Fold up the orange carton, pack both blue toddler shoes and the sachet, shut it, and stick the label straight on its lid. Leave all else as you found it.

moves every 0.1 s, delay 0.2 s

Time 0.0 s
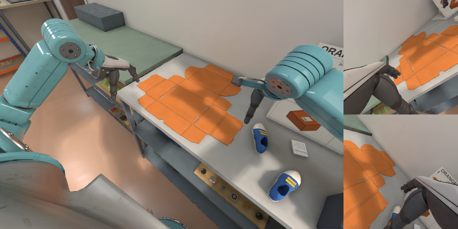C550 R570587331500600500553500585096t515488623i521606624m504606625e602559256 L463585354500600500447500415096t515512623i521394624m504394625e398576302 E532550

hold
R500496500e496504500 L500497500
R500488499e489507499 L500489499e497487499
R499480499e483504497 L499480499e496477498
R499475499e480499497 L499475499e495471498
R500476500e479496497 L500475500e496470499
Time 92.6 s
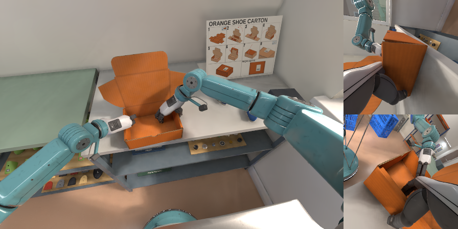C552 R504630348505598518404510472062t515508624i519587624m504584625e581576309 L456628342490573568406516469008t513463623i521441624m504439625e398595245 E490552

Li500502499m500503499
L500502500t501495499
R500502500
hold
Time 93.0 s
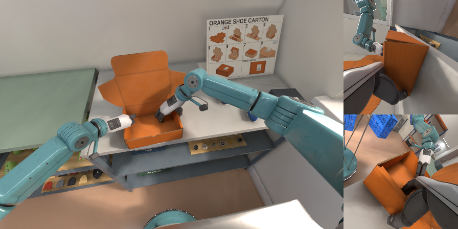C552 R504630347504598518404509472062t515508624i520586625m504584625e582576308 L456628341491574566406516469008t514463623i521441624m504439625e398594244 E490552

L500502500t501490497i500504499m500504499
L499500500502501503500t502481492i499510496m500507497
L499497501502501505500t503475489i499515494m500510496
L498495501503502506500
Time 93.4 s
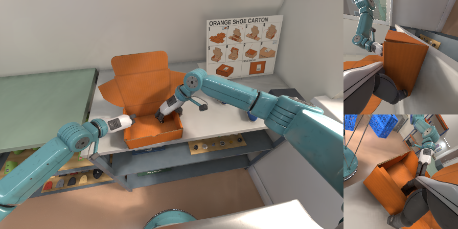C552 R504630348504598518404509472061t515508624i521586625m504584625e582576308 L456628342490574567406516469007t514463623i521442624m504439625e398594244 E490552

L498494501503502505500t503476489m500510496
Lt502476489i499515494m500510496
L499497501502500502500
L500497501
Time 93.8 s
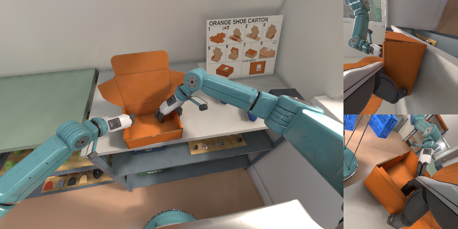C552 R503629348504598518404509472062t515508624i520586625m504584625e582575308 L456626342487572568405509472004t515461623i521443624m504441625e398594245 E490552

L500497501
L499497501
L499497501
hold
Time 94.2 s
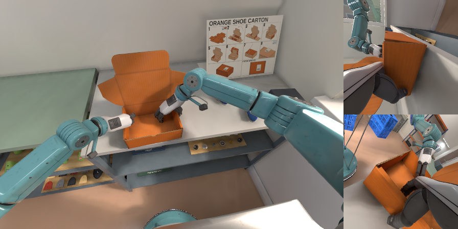C552 R503629348503598518404508472062t515508624i520586625m504584625e582575308 L456626342486572568405508472004t515461623i522443624m504441625e398594245 E490552

hold
Lt500476489i498514494
L499500501502500498500t499482492i499510496m501508496
L499502501503500495500t498486494i499508497m501507497
Ri501498501 L499503500503500495500t498489496i500506498m501506497
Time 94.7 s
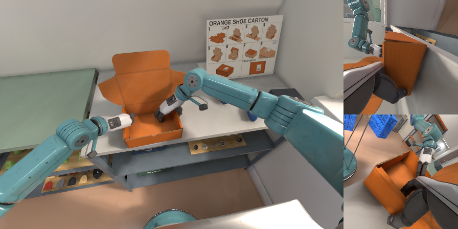C552 R503629348503598518404508472062t515508624i520586625m504584625e582575308 L456625342486572568405509471004t515461623i521443624m504441625e398594246 E490552

L499503500t498491497i499504499m500505498
L499504500t498492497i500503499
Rt500497500i501502500m500505500 L499505500t498492497m500504498
L500506500t497493498i500503499
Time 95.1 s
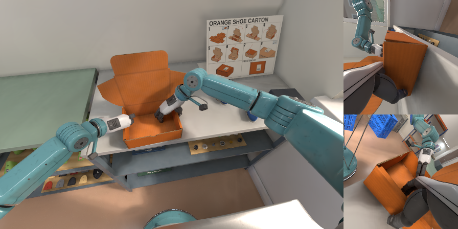C552 R503629348503598518404508472061t515509624i520586625m504584625e582575308 L456627342489571570405514471005t515462623i521443624m505440625e398594244 E490552

Rm500504500 L500508500t497494498i500502499
Rt500498500i501502500 L500509499
L499509499
Ri502502500 L499510499i499501500
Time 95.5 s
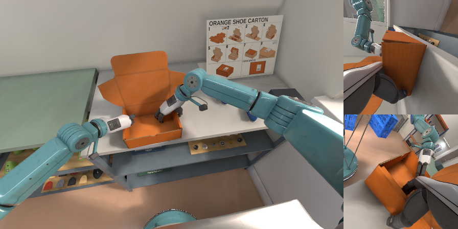C552 R504630348504598518404509472067t515506624i520587625m504588625e581576308 L456628342490571569405514471006t513462623i521443624m505440625e398594244 E490552

L499512499t499494498m500503499
Ri502502501 L499513499
L499514499
L499515499t503494498i500502499
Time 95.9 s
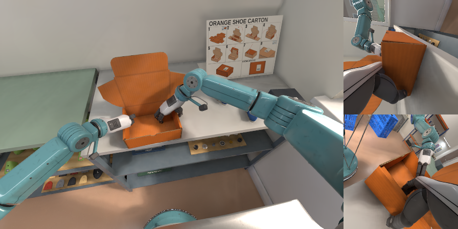C552 R504630348504598518404509472068t515505624i521588625m504588625e581576308 L455628343490572569405515471006t513462623i521442624m505440625e398594245 E490552

L499516499
L499518499
L499519499
Ri501502499 L499520498
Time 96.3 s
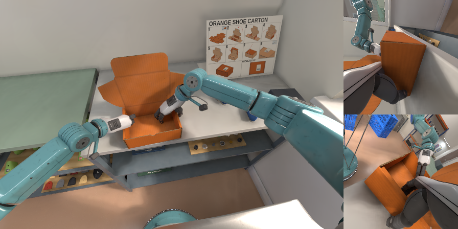C552 R504630348504598518404509472068t515505624i521588626m504588625e581576308 L456628343490572569406515471006t513463623i521443624m505441625e398594245 E490552

L499521498
L498523498
L498524498
hold
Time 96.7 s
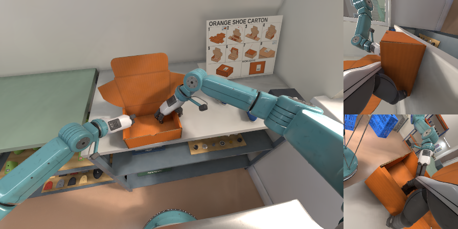C552 R504630348504598518404509472068t515505624i521589625m504588625e581576309 L456629343491572569406516471006t513463623i521443624m505441625e398594245 E490552

R499501502500500500500 L499501502500500500500
hold
hold
hold
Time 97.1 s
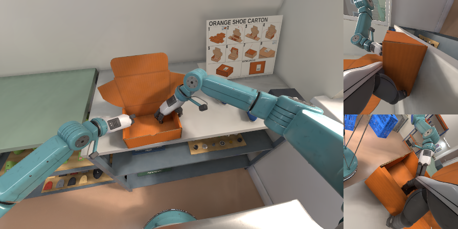C552 R503630348504598518404509472069t515505624i522589625m504588625e581576308 L456629343490574566406515470006t512463623i521443624m505441625e398593246 E490552

hold
Ri499500500
R501501499i499500501 L502502498
R503501496 L504503496501501500500
R506501493500501500500 L506503494
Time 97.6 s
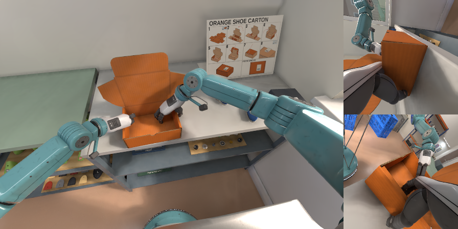C552 R504629348504598518404509472069t515505624i522589625m504588625e582576308 L456628343491573568406516470006t513463623i521443624m505441625e398594245 E490552

R507502491500502500500 L508503492501502500500t501494499
R508502490 L509503491
R508502489500502499500 L509503490500502500500
R508502490i500500499 L509503491500502500500t502493498
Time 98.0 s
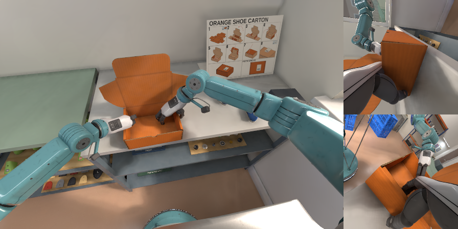C552 R505629345504598518404509474069t515505624i521589626m504588625e585576307 L457628342492572569405516472007t513463623i521443624m505441625e398594244 E490552

R507502491 L507503492i500502500
R506502494500501500500 L506503494501501500500m499503499
R503501497
Lm500504499
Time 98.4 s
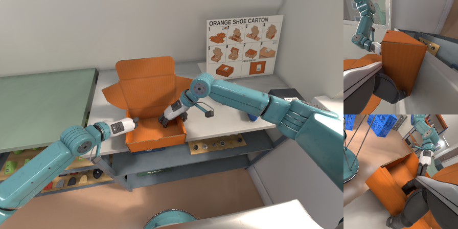C552 R509630341505598518404509475069t515505624i521589625m504588625e590576305 L460628338493573568405516474006t513463624i521443624m505441625e398595243 E490552

Ri501499500 L501503498t501493498
hold
hold
Ri500499501 B503494504
B510483512
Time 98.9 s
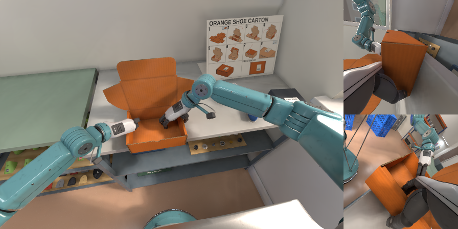C552 R509630340504598518403509476069t515505624i521589625m504588625e591577304 L461628338494572569405516474006t513463624i521443624m505441626e399595243 E490552

B517470521
B523459528
B528452533
B530450535
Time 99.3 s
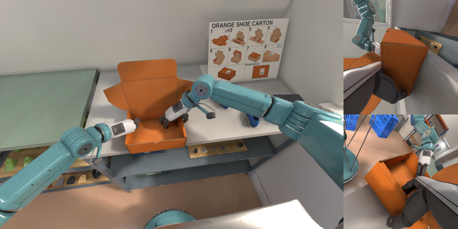C552 R509629340505598518403509476068t515505624i521589626m504588625e590577302 L461629338494572569405516474006t512463624i521443624m505441626e397595242 E490552

B529451534
B526456530
R500502500500500499500i500499499 B521464525
B514476518
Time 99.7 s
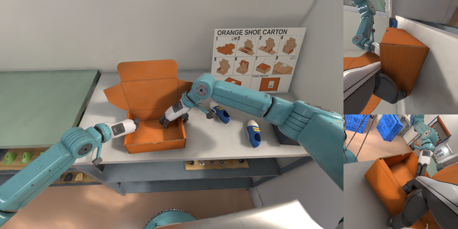C552 R509629340504598518403509476068t515505624i521589626m504588625e589577302 L461629338494572569405516474006t512463624i521444624m505441626e396595242 E490552

B506489509
R499501499
Ri499499500
hold
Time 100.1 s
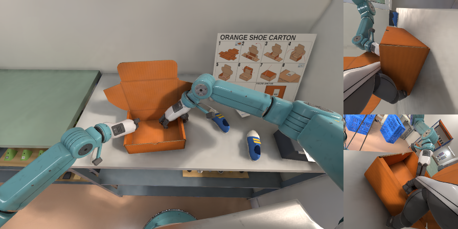C552 R509630340505598518403509476068t515505624i521588625m504588625e590576304 L461629337494572569405516474006t512463624i521444624m505440626e398595242 E490552

Ri500500501
hold
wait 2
R500484500500500500500t500496500i500504500m500504500 L500500500t501495499i500501500m500503499
R500468500t500495500i500507500m500506500 Lt500499500i500501500m500501500
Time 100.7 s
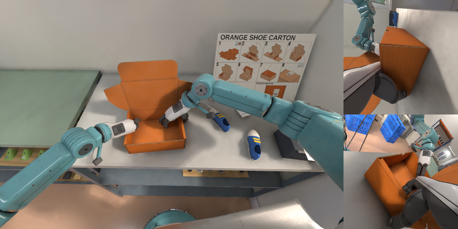C552 R509630340505598518403509476068t515505624i521588626m504588625e590577304 L461629338494572569405516474006t512463624i521444624m505440626e399595242 E490552

R501454500i500505500 Lt500501500i500499500m500499500
R505450498 Lt500501500i500498500m500498500
R518454493500499500500 Lt500502500i500497500m500498500
R531463488500499501500 L500498499t500502500i500497500m500497500
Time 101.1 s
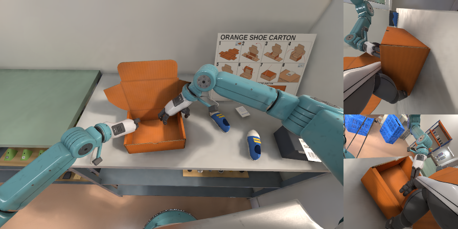C552 R509618340505598518403509476078t515501624i521594626m504593625e592572306 L461628338494572569405516474008t512464624i521443625m505440626e399595242 E490552

R542477483500499502500 L501486496t501507500i500493500m500493499
R548489482500498502500 L501471492t502512500i500487500m500489499
R552496486500497501500 L500458488t503511501i500489501
R553498493499497501500 L497452485498501499500t502508500m500495500
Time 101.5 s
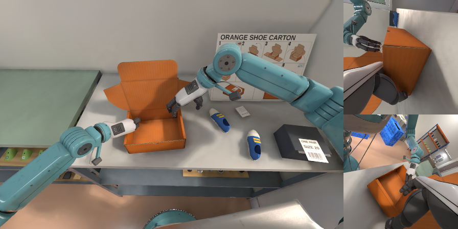C552 R521602335503598519403508475079t515500624i521594626m504594625e604565303 L461626337493572569405516474015t512467624i521439624m505436626e398595242 E490552

R553499503499498502500e533484472 L490455479493502498500
R552500514500498502500 L482462474488504497500i500499500
R549501523500498502500 L476474472485505496500t501501500
R546501528500498502500 L473484472483506495500
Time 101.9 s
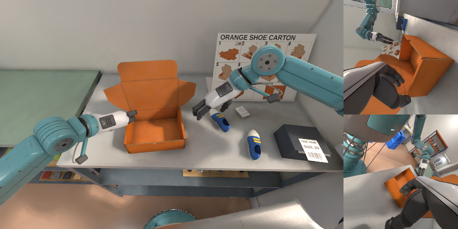C552 R543601332500598519404505471079t515500624i521594626m504594625e620560290 L460608330495575566405516475035t514478624i521428625m505427625e391588242 E490552

R545502531500497501500 L472489473482506495500
R545502532500497501500 L472491474483506495500
R545502531501498501500 L475492476484505495500
R544505530501498501500 L478494480487504496500
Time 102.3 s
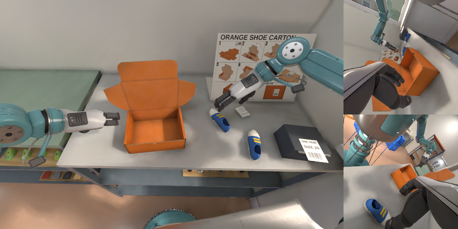C552 R563601343496598519405502468079t515500624i521594626m504594625e624558286 L450600318505588548404517479037t515479624i521428625m505427625e380573237 E490552

R542515525 L487496489492503498500
R538526519500499500500 L495499497
R529529512
R520526507
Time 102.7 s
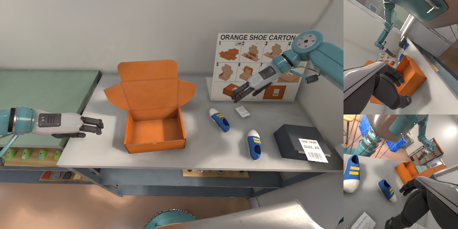C552 R579603354493598519406500465079t515500624i521594626m504594625e621559290 L442598309511594532403518481037t515479624i521428625m505427625e376565232 E490552

R510515503
R503506501
hold
hold
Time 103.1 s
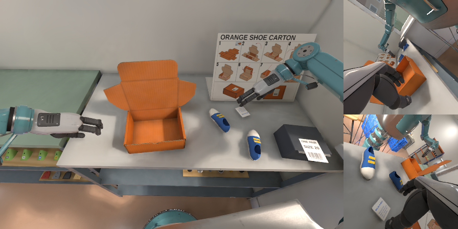C552 R590614359492598519406499465079t515500624i521594626m504594625e618562292 L441597309512595530403518482037t515479624i521428625m505427625e376565232 E490552

hold
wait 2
L499500499
hold
L500500499
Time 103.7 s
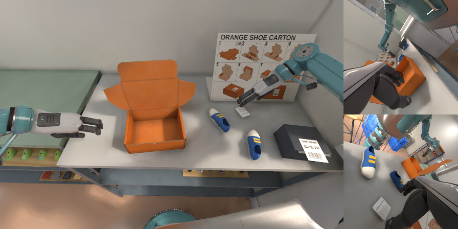C552 R590614359493598519406500465079t515500624i521594626m504594625e618562292 L441597309512595530403518482037t515479624i521428625m505427625e376565233 E490552

hold
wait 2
Rt500499500m500499500
Rt500496500i499504500m500486497
Rt500492500i497508499m501462482
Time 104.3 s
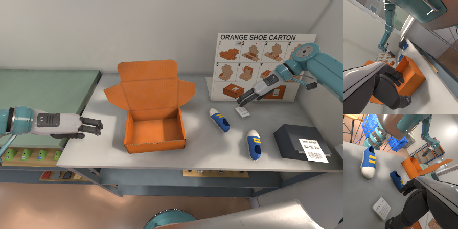C552 R590614359493598519406500465079t515500624i521594626m504594625e618562292 L441597308512595530403518482037t515479624i521428625m505427625e375565232 E490552

Rt500490499i495510498m502455463
Rt500492499m502468457
Rt500495499i497504499m501486471
hold
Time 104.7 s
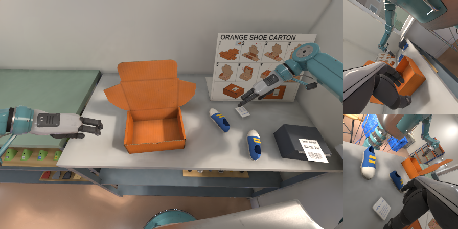C552 R590614359493598519406500465071t515491624i517603624m505551599e618562292 L441597308512595530403518482037t515479624i521428625m505427625e375565232 E490552

Rm500498493
hold
R500504500t500505501i500495501e501498500
R500511500t500511502i500489502
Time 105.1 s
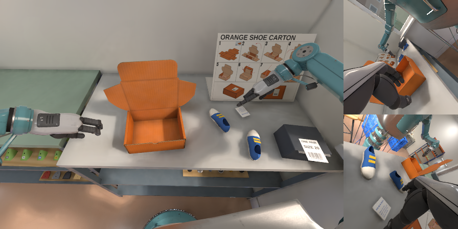C552 R590614359493598519406500465072t515488623i515606624m506544576e618562292 L441597308512595530403518482037t515479624i521428625m505427625e375565232 E490552

R499516501t500512501i500488501
R499517501t500511499i500487495
R499517501t500510494i500489490
R499518501t500511488i500493492
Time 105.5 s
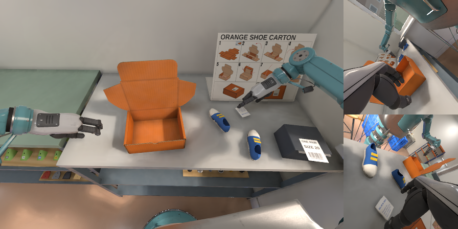C552 R590619359493598519406500465054t515499625i515593625m506543574e618562293 L441597308512595530403518482037t515479624i521428625m505427625e375565232 E490552

R499517501501501500500t500505493i500496492
R499516501t500502494i500497495
R499514500t500501499i500499500
R499512501t500506497i500496500m500500498
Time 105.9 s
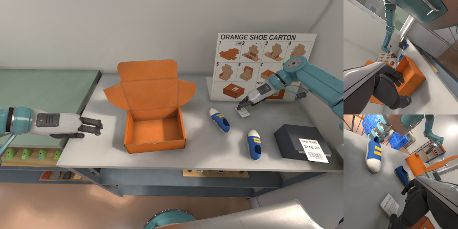C552 R590626359493598520406500466038t515510615i515582615m506543574e616565293 L441597308512595530403518482037t515479624i521428625m505427625e375565232 E490552

R500510501t500501499i500499499m501500500
R500508500t500503500i500496498m500500499
R500507499t500505500i500495498m500500497
R500507500i501495498
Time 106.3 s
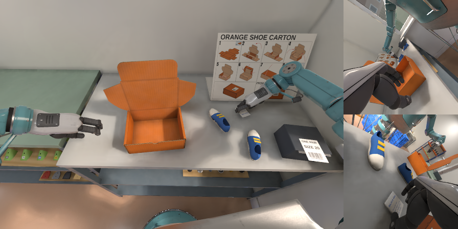C552 R589631360493598520406500466033t515513613i515579613m506543573e614568294 L441597308512595530403518482037t515479624i521428625m505427625e375565232 E490552

R500508500i501497499m500500497
R500508500t500495497i500506500m500500503
R500506500t500494498m500500504
Rt500494498
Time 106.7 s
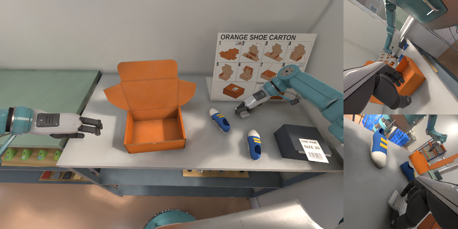C552 R589634360493598520406500466026t515518613i516575611m506543570e613569294 L441597308512595530403518482037t515479624i521428625m505427625e375565232 E490552

Rt500496500i499504501
Rt500497500
hold
Rt501503496i500499497
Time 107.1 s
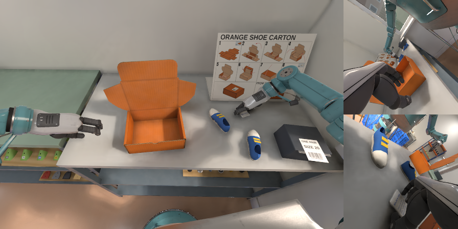C552 R590635360493598520406500466035t515512611i515580611m506543574e612569295 L441597308512595530403518482037t515479624i521428625m505427625e375565232 E490552

Rt501506496i501496497
R500503500i501496497
R500502500t501505499i501496499
R500502500t501505499i501497499
Rt501505500i501495500
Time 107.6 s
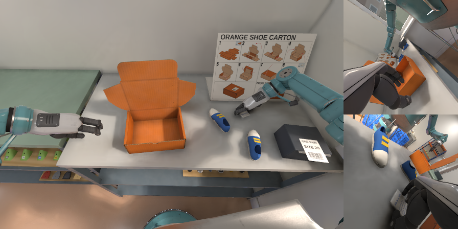C552 R589635359493598520406500466028t516517607i516577608m506543574e612570295 L441597308512595530403518482037t515479624i521428625m505427625e375565232 E490552

Rt500500499i500498500
Rt499502499i500497499m500500498
Rt500504499i501495499m500500497
Rt500505499i501495499m500500497
Rt501505499i501494499m500500497
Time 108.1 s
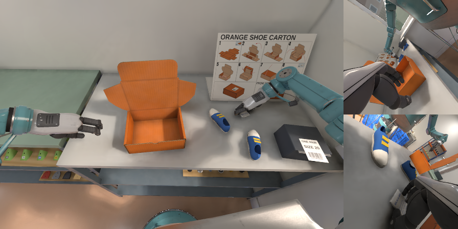C552 R589636360493598520406500466026t516519606i516575607m506543574e612570295 L441597308512595530403518482037t515479624i521428625m505427625e376565232 E490552

Rt501506499m500500497
Rm500500497
Rm500500497
R500497500m500500497
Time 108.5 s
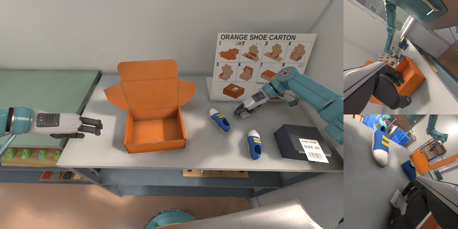C552 R589636360493598520406500466024t516520606i517573607m506543570e612570295 L441597308512595530403518482037t515479624i521428625m505427625e375565232 E490552

R500491500
R500480500t500506499i500494499m500500497
R500469500t500504499i500496499
R500461500t500503500i500497500m500501498
